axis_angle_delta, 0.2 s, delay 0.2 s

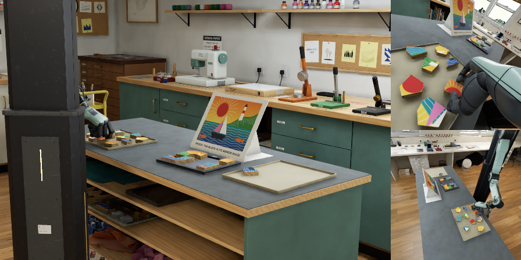R 578 -29 27, 18 -8 -98, -41 -91 0, 18, tips 23 30 129, 23 82 131, 8 52 78, -13 50 70. Base. Camera -2019 -658 599, 98 7 -20, 7 -100 0

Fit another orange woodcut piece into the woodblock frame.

position: -0.6 -1.0 3.0; rotation: 0.03 -0.07 1.00 1.3; gripper: 0.4; thumb: 0.0 0.6 -0.3; index: 0.1 -0.8 -0.3; middle: 0.0 0.1 -0.2; ring: 0.0 0.1 -0.2
base: 0.0 0.0 0.0
